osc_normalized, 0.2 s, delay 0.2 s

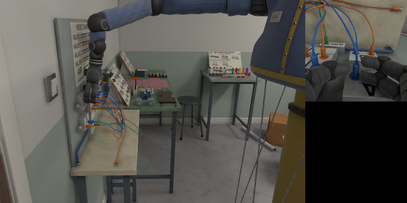R 901 -336 245, 16 -2 -99, 19 98 1, 14, tips 0 -19 158, 15 18 160, -15 17 160. Base. Camera 870 772 606, -22 -92 -32, -97 23 1

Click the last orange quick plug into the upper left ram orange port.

[-0.032, 0.017, 0.046, 0.002, 0.000, 0.029, 0.82, 0.000, 0.000, 0.000, 0.000, 0.000, 0.000, 0.000, 0.000, 0.000, 0.000, 0.000, 0.000]
